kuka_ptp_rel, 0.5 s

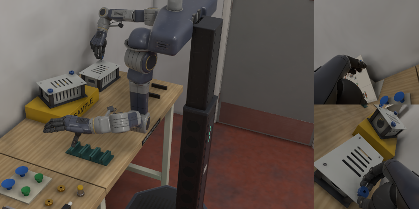R joints 39 76 -86 29 116 -89 -106, 570 -324 970, 0 0 -100, -5 100 0, 17, tips 15 30 124, 24 62 125, 6 61 125, -10 43 56, -22 42 51. L joints 73 4 25 116 72 -87 -59, 262 518 1077, 61 21 -77, -72 -26 -64, 96, tips 15 12 123, 21 -106 124, 4 -106 125, -13 -107 122, -28 -104 102. Torso joints 680. Base. Camera -512 1530 2009, 31 -79 -54, -92 -39 4

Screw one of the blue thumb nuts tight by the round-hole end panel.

R: PTP_REL {A1 10.22, A2 -2.65, A3 -1.92, A4 15.96, A5 -1.58, A6 15.24, A7 20.42}
R: GRIP(1.9)
L: PTP_REL {A1 0.04, A2 -0.24, A3 0.06, A4 -0.10, A5 0.18, A6 0.07, A7 -0.32}
SET_torso({t1 1.6})
